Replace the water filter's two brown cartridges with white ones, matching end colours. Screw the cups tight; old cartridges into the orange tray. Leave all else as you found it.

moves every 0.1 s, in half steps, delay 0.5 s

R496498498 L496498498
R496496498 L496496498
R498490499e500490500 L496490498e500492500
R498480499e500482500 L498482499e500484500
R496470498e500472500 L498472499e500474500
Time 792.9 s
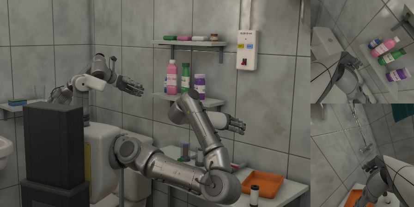C511 R575594616550549571584490447104t509490633i525612635m507613635r489613631e554621529 L486573728594530487500462408104t509510633i525388635m506387635r489387631e378593749

R496464498e502466501 L496464498e502468501
R496456498e501458503 L496456498e502462501
R496448498e503452503 L496450498e503456499
R498452499e503454503 L496454498e502458501
R498452499e501454503 L496452498e502458501
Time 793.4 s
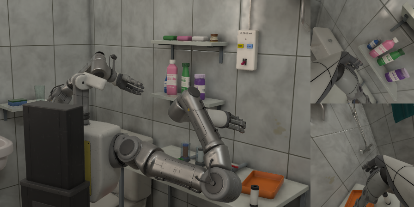C511 R575591616550549571585490448104t509490633i525612635m507613635r489613631e554619529 L486570728594530487500462408104t509510633i525388635m506387635r489387631e378591749

R496454498e500456500 L498454499e500458500
R496460498e500460500 L496458498e500462500
R496462498e500464500 L496464498e500466500
R497462501e502462501 L496462498e499466502
R496462500e500462500 L498462499e500464500
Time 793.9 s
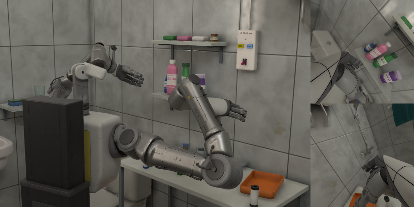C511 R575580616550549571585490448104t509490633i525612635m507613635r489613631e554609530 L486559728594530487500462408104t509510633i525388635m506387635r489387631e378581749

R496464498e500466500 L496464498e500466500
R496462498e500466500 L496464498e500466500
R498460499e502462501 L496460498e502464501
R496458498e500460500 L496460498e502464501
R496458498e500460500 L496460498e500464500
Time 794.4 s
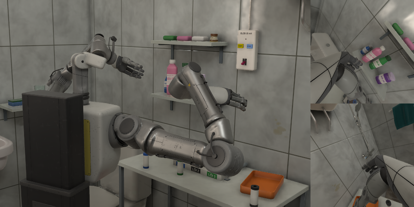C511 R575569616550549571585490448104t509490633i525612635m507613635r489613631e554598530 L486548728594530487500462408104t509510633i525388635m506387635r489387631e378570749

R496466498e500466500 L496466498e499468502
R496462498e500464500 L496462498e499464502
R496456498e500456500 L498456499e500458500
R496458498e500460500 L496458498e500462500
R496462498e500462500 L496462498e499466502
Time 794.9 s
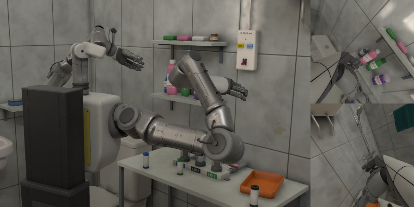C511 R575558616550549571585490448104t509490633i525612635m507613635r489613631e554586530 L486538728594530487500462408104t509510633i525388635m506387635r489387631e378559749

R498458499e500460500 L496460498e502462501
R498456499e500456500 L496456498e500460500
R496460498e500462500 L496462498e500466500
R496464498e502466501 L496466498e500468500
R496466500e502468501 L496466500e502468501
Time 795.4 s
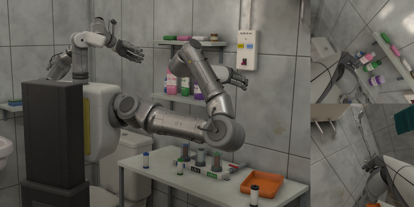C511 R575549616550549571585490448104t509490633i525612635m507613635r489613631e554578530 L486528728594530487500462408104t509510633i525388635m506387635r489387631e378550749

R496460500e500462500 L496460500e501464503
R496452498e500454500 L496452498e502456501
R496452498e500454500 L496452498e500454500
R496454498e500454500 L496454498e500456500
R496456498e498458499 L496458498e500460500
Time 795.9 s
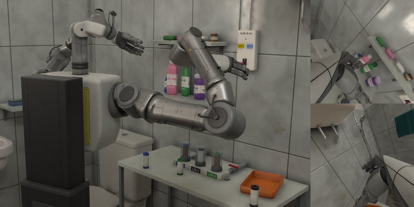C511 R575539616550549571585490448104t509490633i525612635m507613635r489613631e554567530 L486518728594530487500462408104t509510633i525388635m506387635r489387631e378539749

R496462498e497462497 L496464498e499464502
R496472498e495470496 L496472498e499470502
R496482498e497480497 L496482498e499482502
R496490498 L496490498
hold
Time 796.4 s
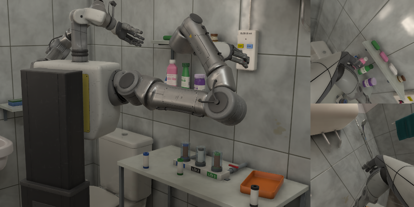C511 R575527616550549571585490448104t509490633i525612635m507613635r489613631e554555530 L486506728594530487500462408104t509510633i525388635m506387635r489387631e378527749

hold
hold
hold
L496500498
L504508495504502502500
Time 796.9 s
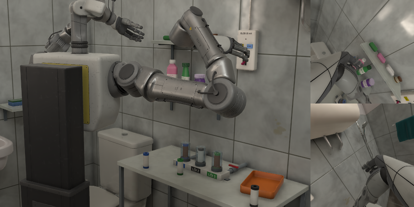C511 R575523616550549571584490447104t509490633i525612635m507613635r489613631e553551529 L486502728594530487500462408104t509510633i525388635m506387635r489387631e378523749

L521526491508506507500
L540548486514510514500e526496500
L558574480519514523500e535492499
L567598473525518528500e546490497
L571620464532524533500e555492497
L569642459536530538500e562494495
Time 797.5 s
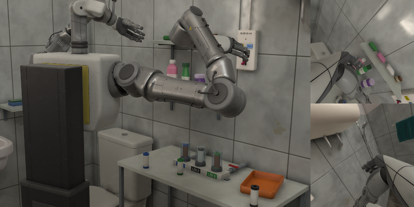C511 R575523616550549571584490447104t509490633i525612635m507613635r489613631e553551529 L488505728594533486499464407104t509510633i525388635m506387635r489387631e379523749

L559662457541534543500e568494491
L544676460545538544500e570494487
L528680462544540546500e569490485
L508680469544542546500e568490482
L489672478544542546500e564490481
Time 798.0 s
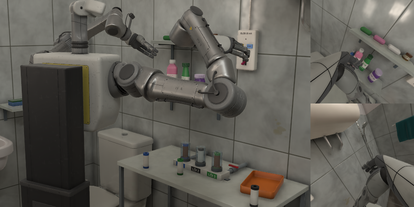C511 R575523616550549571584490447104t509490633i525612635m507613635r489613631e554551529 L504530721581556482489483402104t509510633i525388635m506387635r489387631e389521749

L475658488541540543500e560490479
L465638496538538539500e554492479
L460612503531534534500e542492482
L460586508525526528500e537494483
L467560506518518520500e529494486
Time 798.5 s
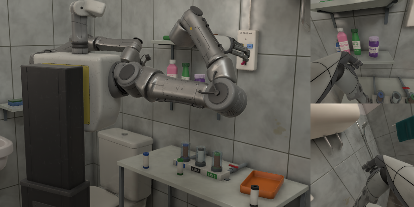C511 R575523616550549571584490447104t509490633i525612635m507613635r489613631e554550529 L511582712541591490452512413104t509510633i525388635m506387635r489387631e409519744

L479534504510512513500
L488514502504506506500
hold
hold
hold
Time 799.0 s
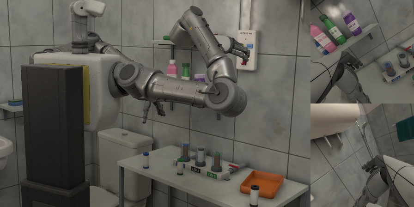C511 R575523616550549571584490447104t509490633i525612635m507613635r489613631e554550529 L502610713515599507428516432104t509510633i525388635m506387635r489387631e418518741

hold
hold
L496496498
hold
hold
L496498498
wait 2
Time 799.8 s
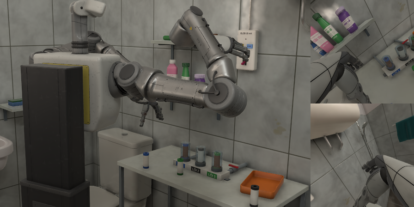C511 R575523616550549571584490448104t509490633i525612635m507613635r489613631e554550529 L500613714511599509425515436104t509510633i525388635m506387635r489387631e420517740

B502495493
B505484480
B508470464
B511458450
B513450441
B513447436
B512448436
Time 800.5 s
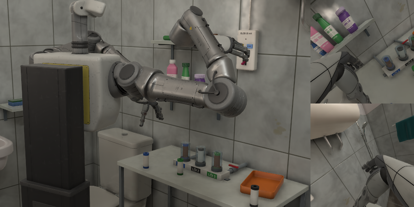C511 R575523615551549571584490447104t509490633i525612635m507613635r489613631e554550528 L501612714512599509424515436104t509510633i525388635m506387635r489387631e421517740

B512453442
B510461452
B507472466
B504486482
hold
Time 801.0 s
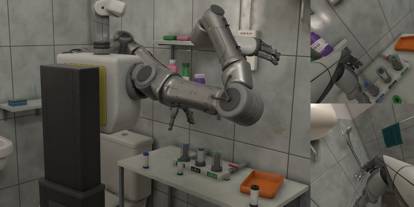C511 R597524582562549560573490433104t509490633i525612635m507613635r489613631e559551500 L541613692513599507414515451104t509510633i525388635m506387635r489387631e467517733

hold
hold
hold
L504500491502500501500
L502498494
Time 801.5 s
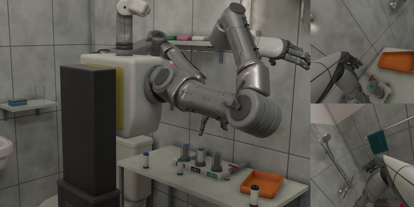C511 R609524551571549551562490422104t509490633i525612635m507613635r489613631e559550477 L570613668514599505408515465104t509510633i525388635m506387635r489387631e503517721

hold
hold
hold
hold
hold
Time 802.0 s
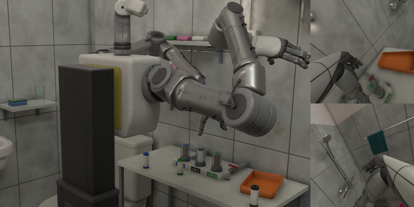C511 R608523551571549550562490422104t509490633i525612635m507613635r489613631e558551477 L570613668514599505408515465104t509510633i525388635m506387635r489387631e504517720

R500500500
R500502506500498500500
R502504516499494502500
R506506522497492501500e512506507
R510508528497490501500e519508512
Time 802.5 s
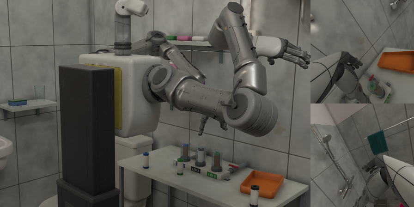C511 R608523552571549550562490422104t509490633i525612635m507613635r489613631e559550477 L569612669514599505408515465104t509510633i525388635m506387635r489387631e503517720

R512512535497486503500e523510514
R513516542496484505500e524506514
R515518549497482503500e527510518
R516520556497480503500e528508520
R516524562494478504500e533510520
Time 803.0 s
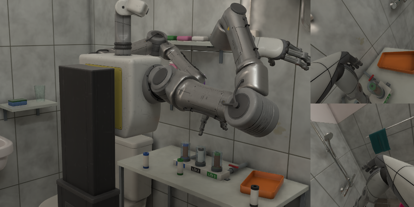C511 R609525555569550552565490425104t509490633i525612635m507613635r489613631e560550478 L570612669514599505408515465104t509510633i525388635m506387635r489387631e503517720

R515528569494474504500e531510524
R515530575492472503500e533508524
R511532580492472503500e539508527
R507534585492472503500e543504533
R505538588492470503500e540502534
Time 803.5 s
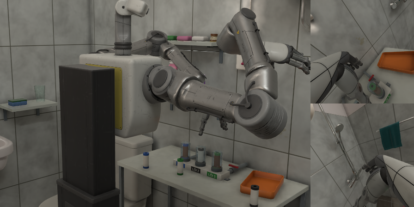C511 R614530569557555561577490437104t509490633i525612635m507613635r489613631e569552483 L570612669514599506408515465104t509510633i525388635m506387635r489387631e503517720

R502540591491468501500e537500530
R496544589489466500500e536500534
R492546588488466502500e538498539
R489550586488468502500e539496537
R486552583489468500500e534490540
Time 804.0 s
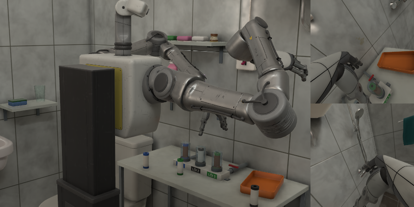C511 R618540590539562568590489458104t509490633i525612635m507613635r489613631e579552491 L570612669514599506408515465104t509510633i525388635m506387635r489387631e503517720

R483554579487468499500e533484535
R483556573487468499500e530482532
R482560566487470499500e529484535
R481562557488470497500e526482532
R481564546486472497500e521478528 Le501504498
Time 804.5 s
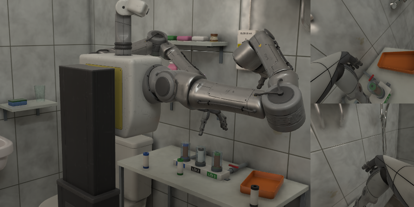C511 R617553613518570570598487488104t509490633i525612635m507613635r489613631e589550501 L570612669514599506408515465104t509510633i525388635m506387635r489387631e503517720

R482564538486474498500e519474527
R484564528487476499500e515472526
R485562520488476497500e511472520
R489562511488478497500e510472519
R490560503487480499500e507472514
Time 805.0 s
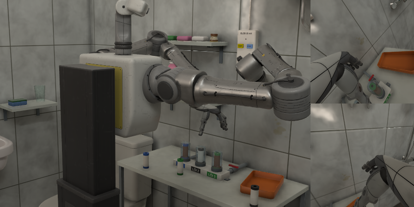C511 R612570631500578563598486516104t509490633i525612635m507613635r489613631e596544509 L570613669514599506408515465104t509510633i525388635m506387635r489387631e504517720

R493558495487482499500e505474513
R496556490488484497500e504474510
R496552483490486498500e503474510
R498548478492488499500e500476506
R499544476491490501500e500480504
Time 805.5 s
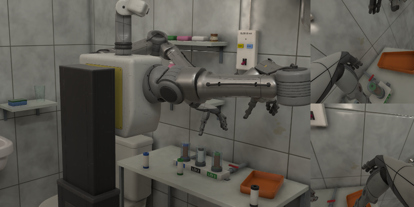C511 R609587636490585552592488538104t509490633i525612635m507613635r489613631e599536514 L570612669514599506408515465104t509510633i525388635m506387635r489387631e504517720

R498540473491490501500e500482506
R499536471492492499500e498482499
R499534471494492500500e497486501
R499530471496494500500e497488501
R499526471496496500500e497488501
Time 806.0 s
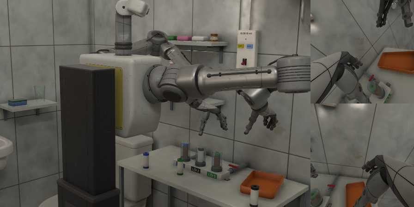C511 R609602632484589542585491551104t509490633i525612635m507613635r489613631e599529516 L570612669514599505408515465104t509510633i525388635m506387635r489387631e503517720

R498522473496496500500e497490497
R496518477496496500500e498494499
R498516480496496500500e499494502
R496512483e499494502
R496508488
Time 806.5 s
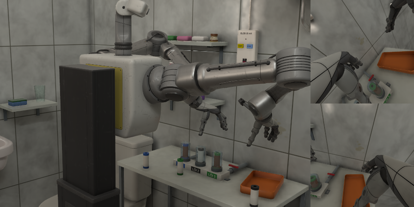C511 R609611625481591536582494557104t509490633i525612635m507613635r489613631e598526516 L570612669514599505408515465104t509510633i525388635m506387635r489387631e503517720

R497506490500498500500
hold
R496500498
R496498500
hold
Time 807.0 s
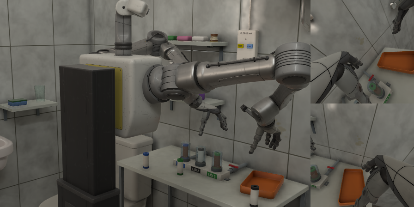C511 R609617619480592533580496560104t509490633i525612635m507613635r489613631e597523514 L570612669514599505408515465104t509510633i525388635m506387635r489387631e503517720

hold
hold
hold
R494496500
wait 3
L499502502500504500500t500497501i500503501m500503500r500503500
L500508504500512500500t501494501i500507501m500507500r500507500
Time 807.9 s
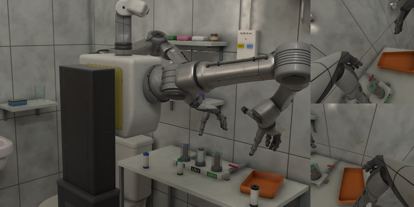C511 R609617618479592532579496561104t509490633i525612635m507613635r489613631e596523514 L570612669514599505408515465104t509510633i525388635m506387635r489387631e503517720

L503516510501520503500t501491500i500510500m500510500r500510500
L505524513500526504500t502489500i500510500m500511500r500511500
L507528514500530504500t502491499i500509499m500510500r500510500
L509528515500534504500t501496500i500503500m500505500r500505500
L509530515500536504500t501497500i500504500m500504500r500504500
L509530515500536504500t500491500i500504500m500503500
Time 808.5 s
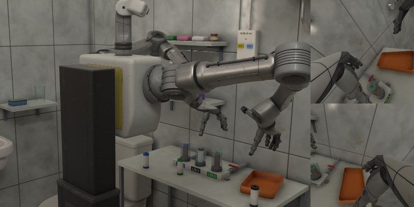C511 R609617618479592533579496561104t509490633i525612635m507613635r489613631e596523514 L570613669514599505406515468101t509507634i525391636m506390635r489390631e503517721

L509530515500536504500t500498500i500501500m500501500r500501500
L509528515500534504500t500495500i500502500m500502500
L507530514498534504500t499503500i500499500m500499500
L507532514498534504500
L505536509500536504500m500499500
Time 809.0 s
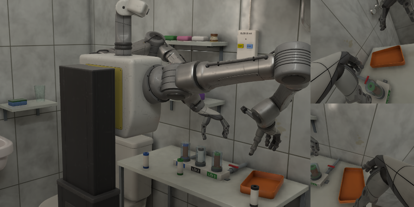C511 R609617618479592532579496561104t509490633i525612635m507613635r489613631e596523514 L573621673510599503401510496077t511496634i525402636m506403635r489402631e500519724

L503538503500536504500
L497540501500534504500
L496540500500534504500
L496538500502532505500
L496536500502530505500
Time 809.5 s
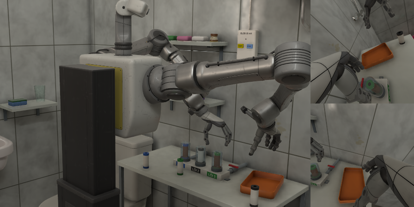C511 R609617618479592532579496561104t509490633i525612635m507613635r489613631e596523514 L576631677506600500405506531072t511493634i525405635m506404635r489404631e507515716

L498526499501522503500
L498518499499514502500
L497508501500506500500
L496502500500502500500
hold
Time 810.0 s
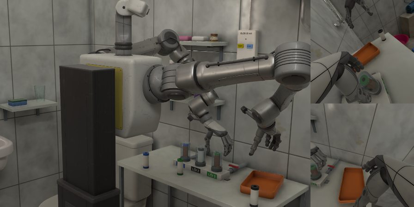C511 R609617618479592532579496561104t509490633i525612635m507613635r489613631e596523514 L576641677501600500419501559073t511493634i525405635m506404635r489403631e518517703

hold
L501498498t500498500i500501500m500502500r500502500
L503498499t501495500i500505500m500505500r500505500
L502498501t501491500i500508500m500509500r500509500
L500498500500498500500t502489500i500511500m500510500r500510500
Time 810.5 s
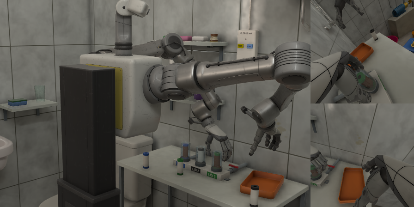C511 R609617618479592532579496561104t509490633i525612635m507613635r489613631e596523514 L576645677500600500425500566073t511493634i525405635m506404635r489403631e519520701

Lt502489500i500511500m500511500r500511500
Lt502490500i500511500m500511500r500511500
Lt500499500i500511500m500511500r500511500
L497498501500498500500t500494499i500504499m500501499r500504500
L496498500t502476495i499512497m500505498r500501500
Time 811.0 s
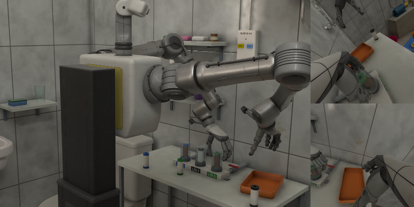C511 R609617618479592532579496561104t509490633i525612635m507613635r489613631e596523514 L577645677500600500425500566061t512487634i525410635m506410635r489410631e520520700

Lt504458487i498520494m500509496
Lt505455484i498524493m500512496
L498498499501496498500t505455483i497528492m500516496
L498498499501488498500t505456483m500517495r500504500
L498498499500476500500t505456483
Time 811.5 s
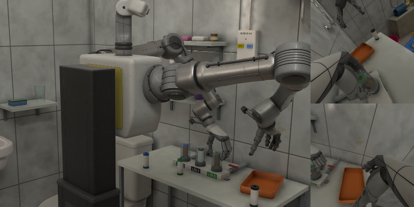C511 R609617618479592533579496561104t509490633i525612635m507613635r489613631e596523514 L577645677500600500424500565046t513482634i525420636m506420636r489424631e520520700

L498498499500458500500t505456483
L499498497500440500500t505456483
L499500497500418500500t505455482e443566593
L496500498500400500500t505454482m499515495e441598592
L497498501500392500500t505454482i497526492
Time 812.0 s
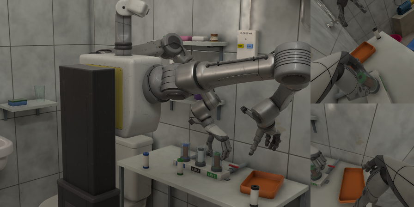C511 R609617618479592532579496561104t509490633i525612635m507613635r489613631e596523514 L577645677500600500420500561042t514478634i526420635m507419635r489425631e519520702

L498498499501390498500t505455482
L498498499501390498500t505455482e534552469
L500498500501390498500t505455482
L500498500503392499500t505455482
L500498500502392501500t505454482
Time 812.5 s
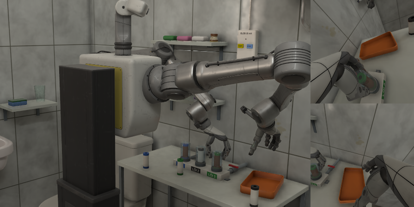C511 R608617618479592532579496561104t509490633i525612635m507613635r489613631e596523514 L577645677499600500400499497042t514479634i525421636m506420635r489427631e509530718

L500498500502392501500t505455482
L499498502502390501500t505455482
L499498502502390501500t505455482
L497498501501394498500t505455482
L497498501501410498500t505455482
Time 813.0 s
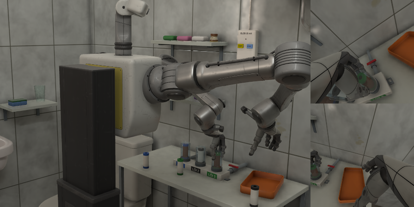C511 R609617617479592533579496561104t509490633i525612635m507613635r489613631e596523514 L577645677500600500447500415042t514479634i526421636m506420635r489427631e515545712

L497498501500430500500t505455482
L497498501500460500500t505455482
Lt505455482
L497498501500498500500t505455482i497528491
Lt505455482
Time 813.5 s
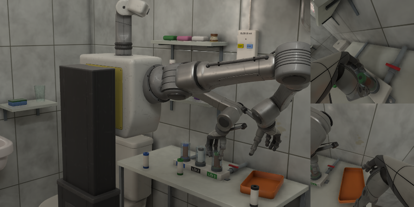C511 R609617618479592532579496561104t509490633i525612635m507613635r489613631e596523514 L577645677500600500540500408042t514479634i526421636m506420635r489427631e522558697

Lt505455482
Lt503465490i497521495m500512497
Lt501488498i499507499m500504499
Lt500501500i500499500m500499500
L498498499r500499500
